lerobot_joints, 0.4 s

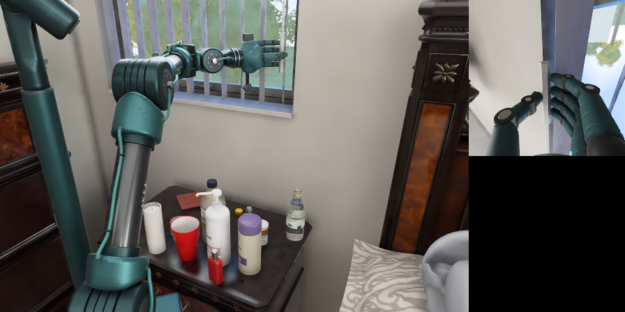R joints -66 31 66 56 -4 -85, 563 561 1359, 98 19 0, -19 98 0, 11, tips 0 -17 144, 35 13 146, 12 13 146, -12 13 146, -35 13 146. Camera 125 -502 1508, 23 88 -41, 96 -26 -2
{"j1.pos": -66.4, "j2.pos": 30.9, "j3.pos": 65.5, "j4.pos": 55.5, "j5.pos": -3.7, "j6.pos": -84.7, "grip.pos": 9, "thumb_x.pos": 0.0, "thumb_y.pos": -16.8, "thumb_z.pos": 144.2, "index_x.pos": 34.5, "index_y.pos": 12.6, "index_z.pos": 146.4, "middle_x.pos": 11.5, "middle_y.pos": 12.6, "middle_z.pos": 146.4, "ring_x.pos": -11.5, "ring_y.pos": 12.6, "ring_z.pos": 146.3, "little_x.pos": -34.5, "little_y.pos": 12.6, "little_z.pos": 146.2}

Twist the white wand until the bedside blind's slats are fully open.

{"j1.pos": -66.5, "j2.pos": 31.0, "j3.pos": 65.5, "j4.pos": 55.9, "j5.pos": -3.7, "j6.pos": -84.6, "grip.pos": 11, "thumb_x.pos": 0.0, "thumb_y.pos": -18.0, "thumb_z.pos": 143.4, "index_x.pos": 34.5, "index_y.pos": 14.8, "index_z.pos": 146.6, "middle_x.pos": 11.5, "middle_y.pos": 14.8, "middle_z.pos": 146.6, "ring_x.pos": -11.5, "ring_y.pos": 14.2, "ring_z.pos": 146.5, "little_x.pos": -34.5, "little_y.pos": 14.3, "little_z.pos": 146.4}
